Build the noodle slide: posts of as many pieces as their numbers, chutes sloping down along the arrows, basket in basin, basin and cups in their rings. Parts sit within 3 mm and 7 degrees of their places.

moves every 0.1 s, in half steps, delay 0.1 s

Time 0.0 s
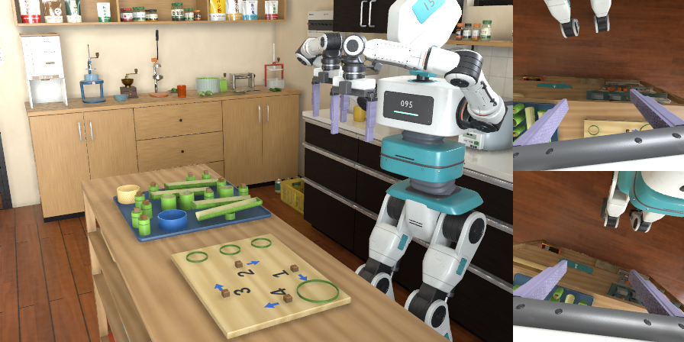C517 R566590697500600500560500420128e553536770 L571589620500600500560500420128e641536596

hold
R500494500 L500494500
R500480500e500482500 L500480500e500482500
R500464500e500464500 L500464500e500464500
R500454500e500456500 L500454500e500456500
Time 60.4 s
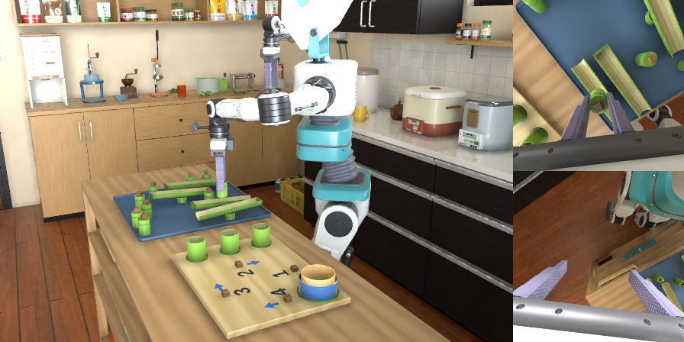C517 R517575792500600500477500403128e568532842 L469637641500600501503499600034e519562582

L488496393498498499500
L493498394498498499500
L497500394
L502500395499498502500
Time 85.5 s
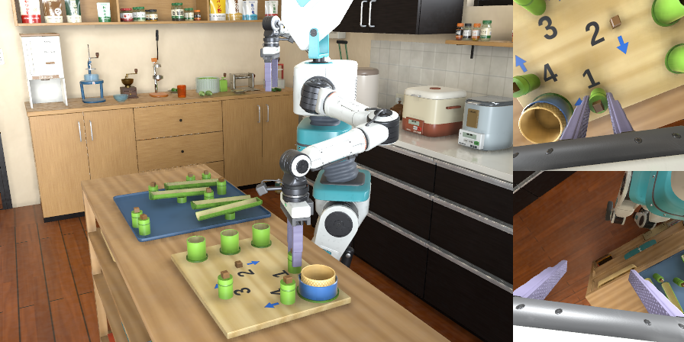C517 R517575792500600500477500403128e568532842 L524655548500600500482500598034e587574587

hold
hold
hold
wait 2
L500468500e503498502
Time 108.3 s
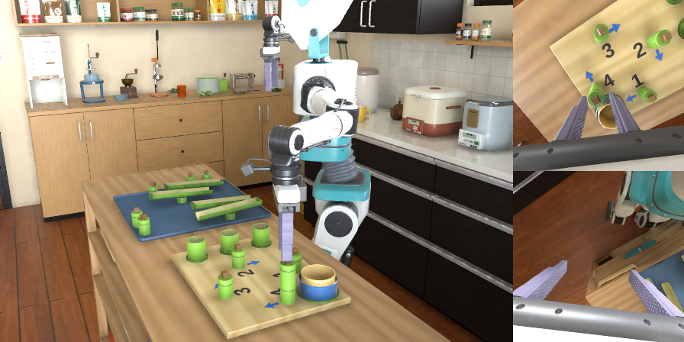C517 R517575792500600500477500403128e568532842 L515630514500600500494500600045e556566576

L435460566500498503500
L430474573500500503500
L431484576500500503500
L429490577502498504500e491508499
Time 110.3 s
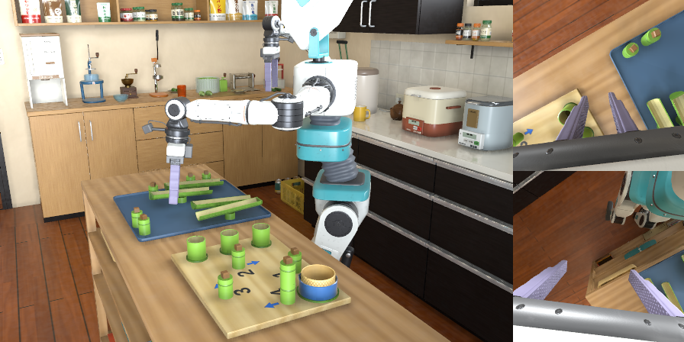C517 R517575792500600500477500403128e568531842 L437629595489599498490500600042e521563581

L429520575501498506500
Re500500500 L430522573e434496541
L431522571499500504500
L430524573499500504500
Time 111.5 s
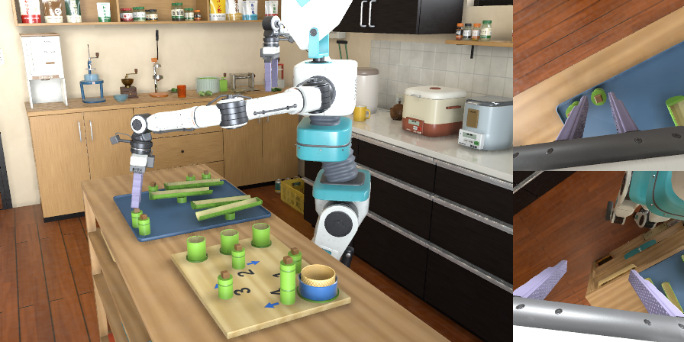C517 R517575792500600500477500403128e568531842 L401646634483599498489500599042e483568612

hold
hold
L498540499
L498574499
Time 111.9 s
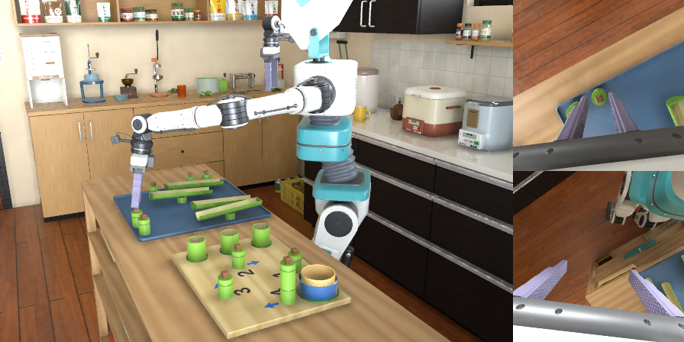C517 R517575792500600500477500403128e568531842 L401647634483598498489500599042e483568611

L500564500
L499532502500500500485
L500512500
L500506500
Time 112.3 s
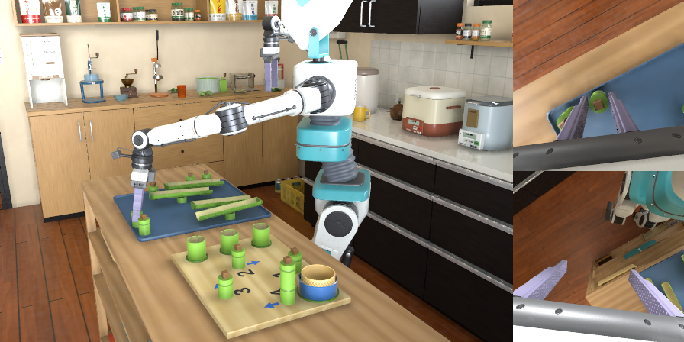C517 R517575792500600500477500403128e568531842 L401658633483599498488500599042e482573614

hold
hold
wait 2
L500470500
L501436498
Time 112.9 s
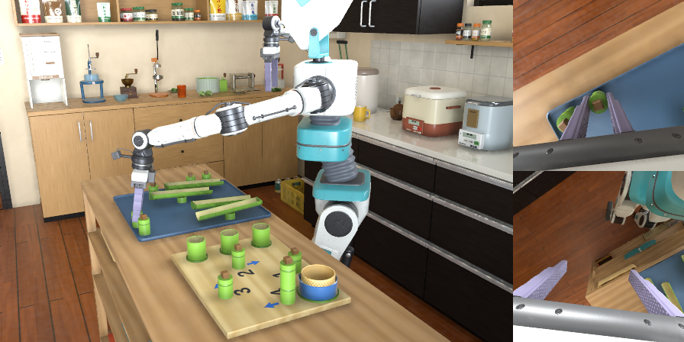C517 R517575792500600500477500403128e568531842 L401659634483599498488500599034e482573614

L509410487
L520406472500498500500
L535420449
Re500500500 L549440429501498498500e553470437
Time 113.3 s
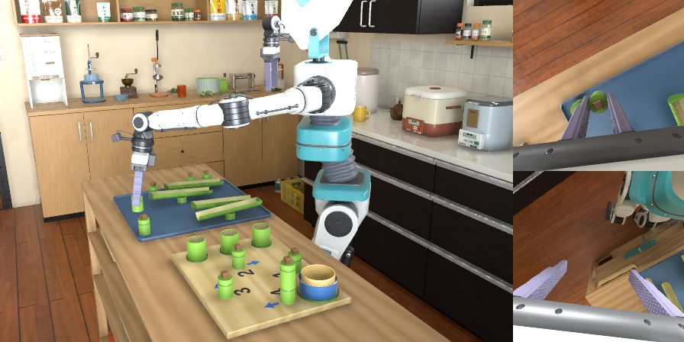C517 R517575792500600500477500403128e568531842 L403641630482598498488500599034e486566608

L557456418501498498500
L559466415
L559476412500498500500
L560482410
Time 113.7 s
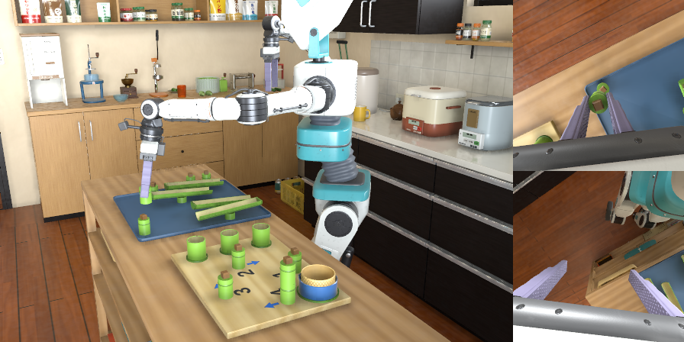C517 R517575792500600500477500403128e568532842 L415630613483598498487500599034e499561594

L560486410500498497500
L560488410500496497500
L562492411
L563494410500498500500
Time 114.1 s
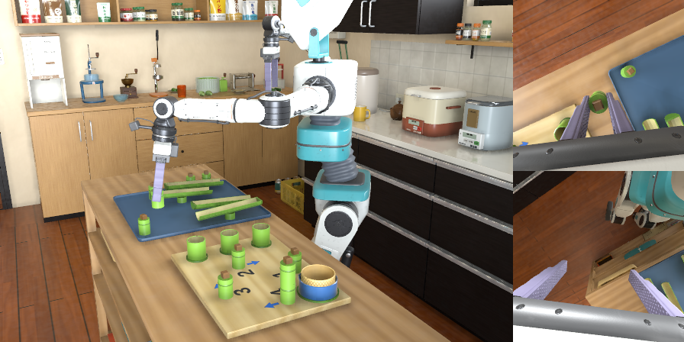C517 R517575792500600500477500403128e568532842 L428627593483599498484500599034e514562584

L561496408500498500500
L561498408
L561500408498498499500
L561502408498496499500
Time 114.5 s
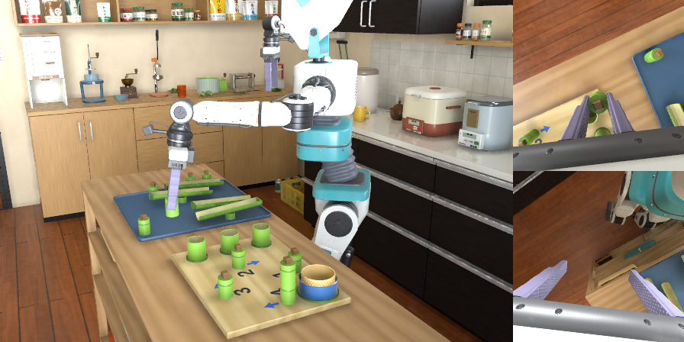C517 R517575792500600500477500403128e568532842 L442626573483598498483500599034e529563578

L560506410e545508493
L561508408500498500500e540510496
L563508410500498500500e534510497
L562508411
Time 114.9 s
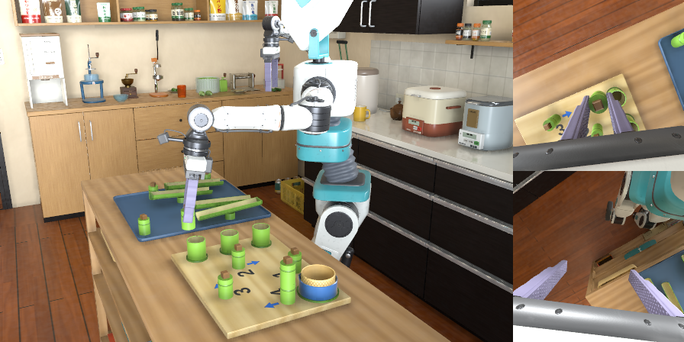C517 R517575792500600500477500403128e568532842 L456627553483599497482500598034e539565576

L560514410498496499500
L560516410
L559520412
L555524417500498500500
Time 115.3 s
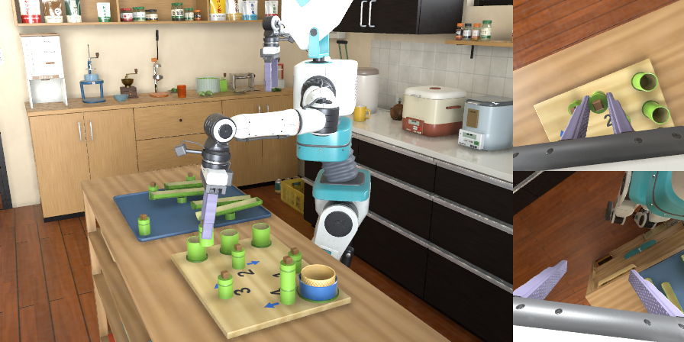C517 R517575792500600500477500403128e568532842 L470630533484599497480500598034e544565576

L542528434
L529530457497498500500
L514518478
hold
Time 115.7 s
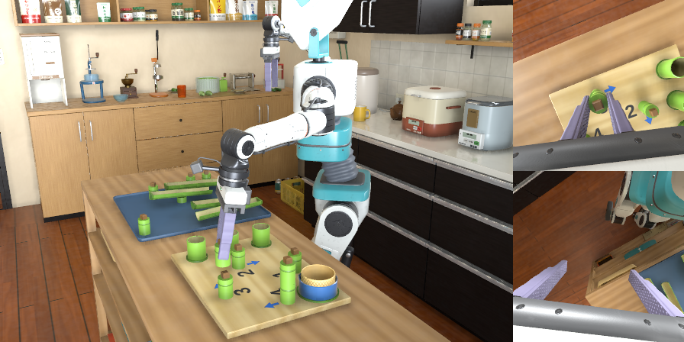C517 R517575792500600500477500403128e568532842 L480637518483599497478500598034e541565576

hold
L499500502
hold
hold
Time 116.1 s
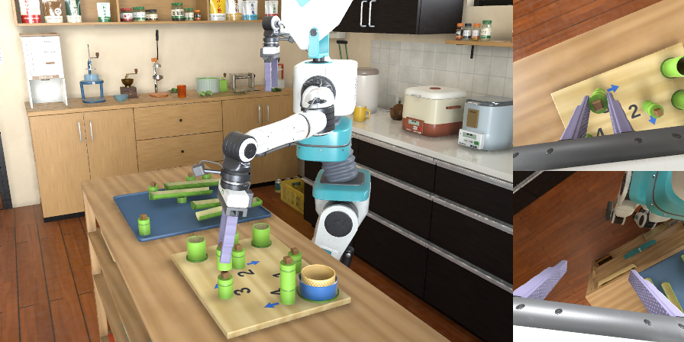C517 R517575792500600500477500403128e568531842 L480637518483599496478500598034e541565576

L502508501
L502518501
L500520500
L500518500
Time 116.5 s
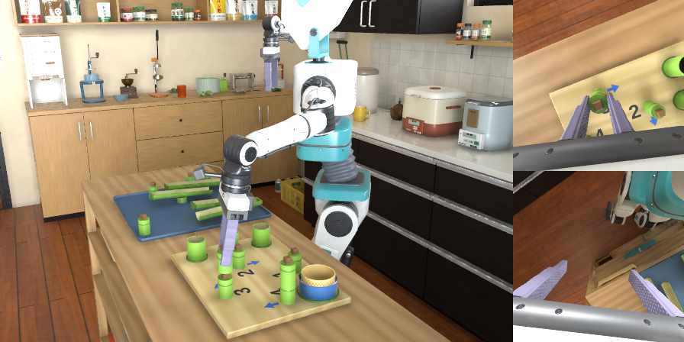C517 R517575792500600500477500403128e568531842 L480640518483599496478500598034e541565576

L500518500
L500520500
L500514500
hold
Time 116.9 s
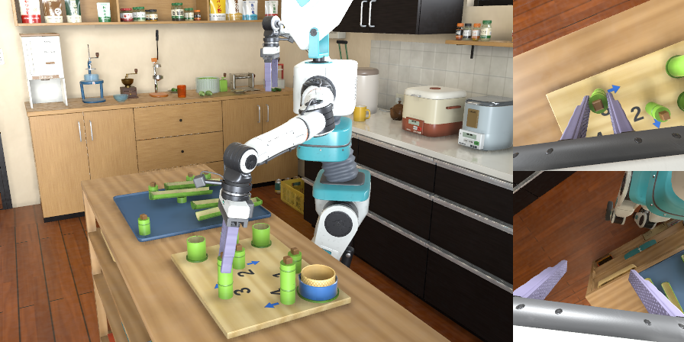C517 R517575792500600500477500403128e568531842 L480643518483598496478500598034e540566576

hold
hold
L500502500500500500511
hold
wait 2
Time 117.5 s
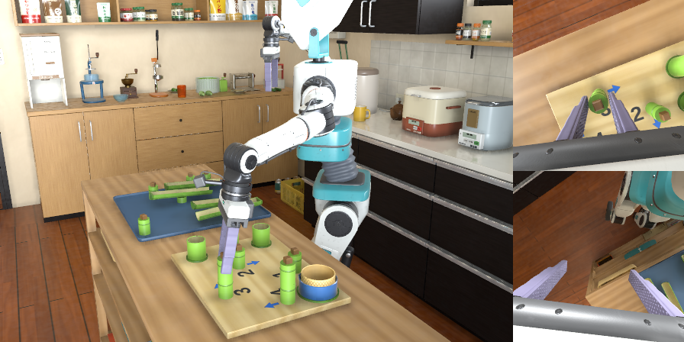C517 R517575792500600500477500403128e568532842 L480643518483598496478500598045e540566576

hold
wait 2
L500470500
L498440503e507500497
L489426519501498498500e508502499
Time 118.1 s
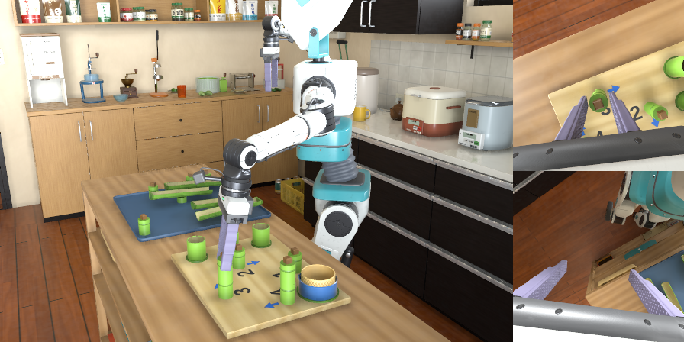C517 R517575792500600500477500403128e568531842 L480639518483598496478500598045e541565576

L476426537502498497500
L461448558501500496500
L447472577501498496500
L441488585501498496500
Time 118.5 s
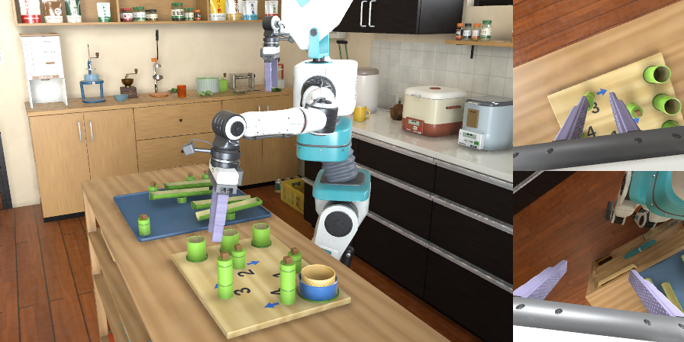C517 R517575792500600500477500403128e568531842 L473626528485599496477500597045e542565576

L441496585501500496500
L441502585502498497500
L441506585502498497500
L442510587504500495500
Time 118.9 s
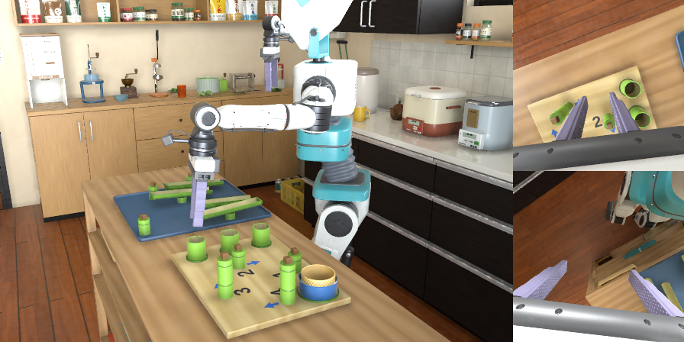C517 R517575792500600500477500403128e568531842 L460625547488599497476500597045e539564577

L442510587502500497500
L442512584502498497500
L442514584502498497500
L441516585501498496500
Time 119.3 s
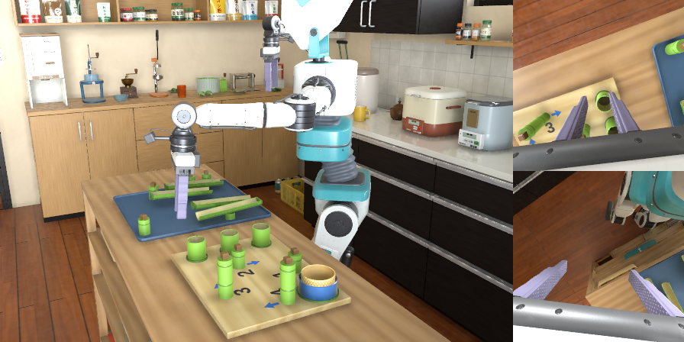C517 R517575792500600500477500403128e568531842 L447627565492600498475500597045e529563578

L442518584501498496500
L442518584
L442520584502500497500e436496530
Re503496500 L443522582502500497500e433494538
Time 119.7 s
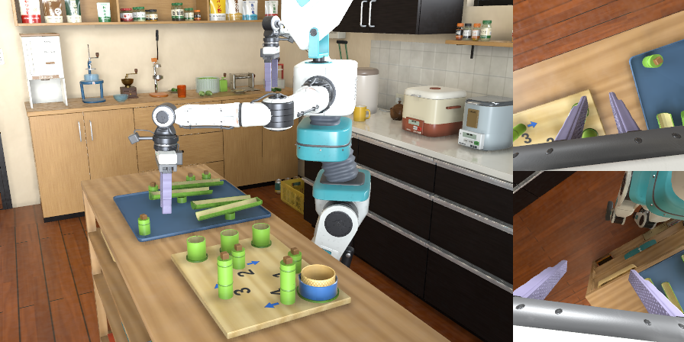C517 R517575792500600500477500403128e568531842 L434631584495600498474500596045e515563583

L443522582502498497500
L443524582
L443528582500498497500
L447532580501498496500
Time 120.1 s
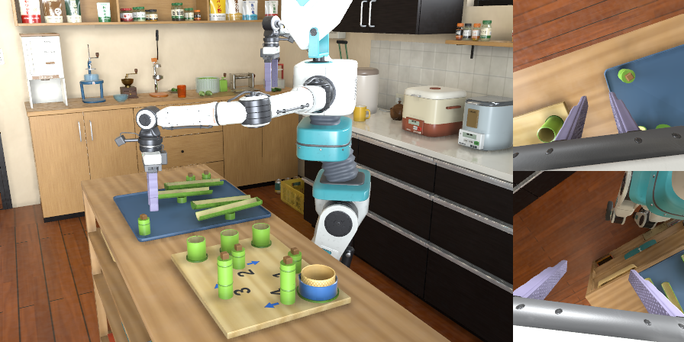C517 R517575792500600500477500403128e569531842 L421637603497600499472500596045e499563593

L449534574
L462534556501500498500
L474530536
L487520518
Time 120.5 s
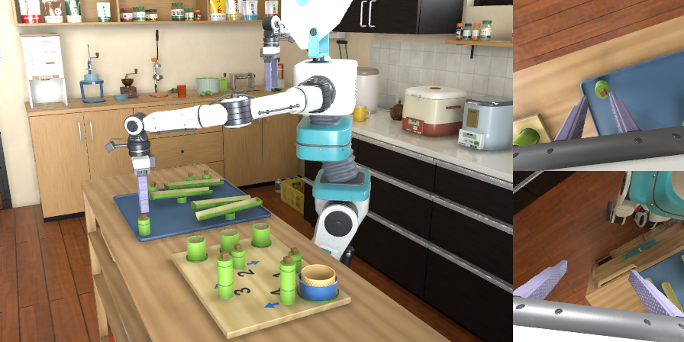C517 R517575792500600500477500403128e569531842 L412644617501600500472500596045e486566607

hold
hold
hold
L498538499
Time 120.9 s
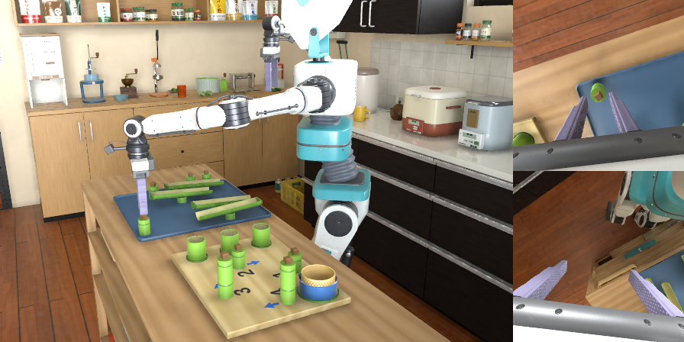C517 R517575792500600500477500403128e569531842 L411646619500600500472500596045e484568610

L498572499
L501564498
L500532500500500500482
L500512500
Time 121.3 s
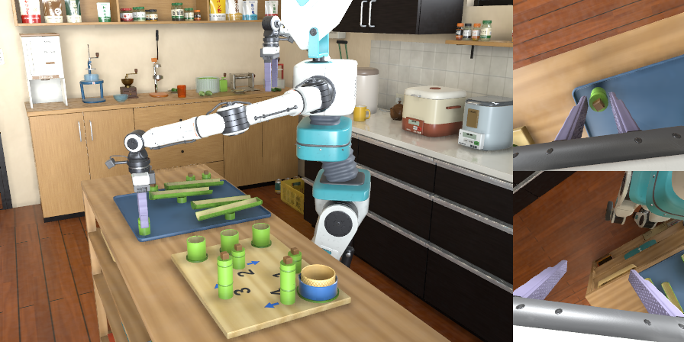C517 R516575792500600500477500403128e569531842 L411658618500600500472500596045e483572612

L499506502
hold
hold
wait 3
L500472500
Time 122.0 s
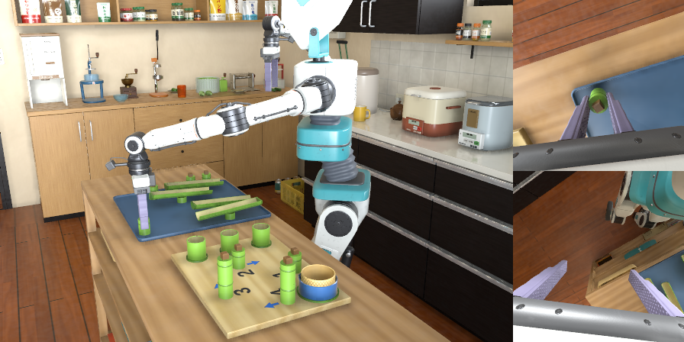C517 R517575792500600500477500403128e569531842 L410658618500600500472500596034e483573613

L504444498
L520430482500502500500
L538434468500504500500
L557450452501506498500
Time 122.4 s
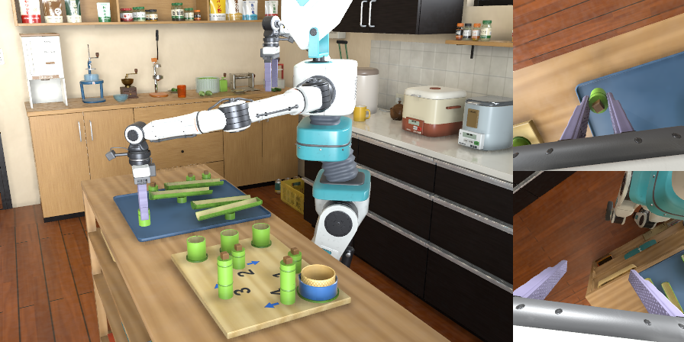C517 R517575792500600500477500403128e569531842 L412649617500600499472501596034e486569608

L571466443501508498500
L576476436501510498500
L577480435501510498500
L577484437501508498500
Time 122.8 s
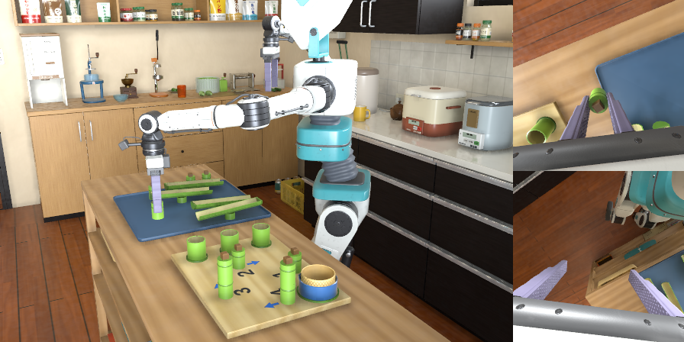C517 R517575792500600500477500403128e569531842 L427640605500600500478500598034e501565592

L577484437501508498500
L576486436500508500500
L576488436500508500500
L578490436500508497500
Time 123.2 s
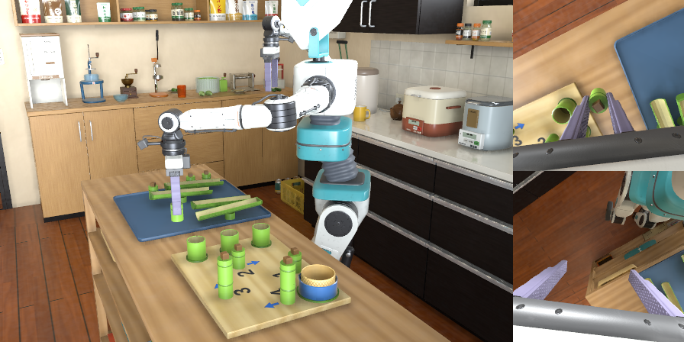C517 R517575792500600500477500403128e569531842 L446636589499600500485500599034e523563580

L578490436500508497500
L577492437501510498500e576506483
Re498506499 L578494436501510498500e575510488
L577496435498508499500e571506494
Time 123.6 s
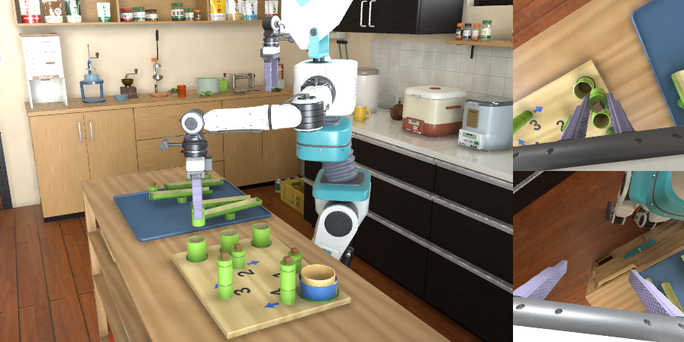C517 R517575792500600500477500403128e568532841 L463634575500600500492500600034e541564576

L576498436498508499500e569502500
L577502437500508500500e564502500
L571506440500508500500e559502503
L556512454e542500503
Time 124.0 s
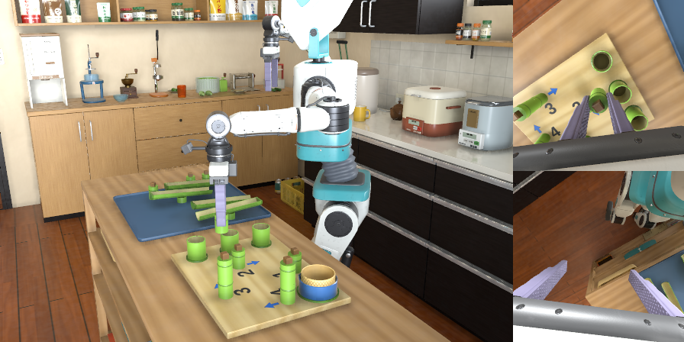C517 R517575792500600500477500403128e568531841 L478634563500600500498500600034e552564576

L538516468498504499500e525502503
L520512482
hold
hold
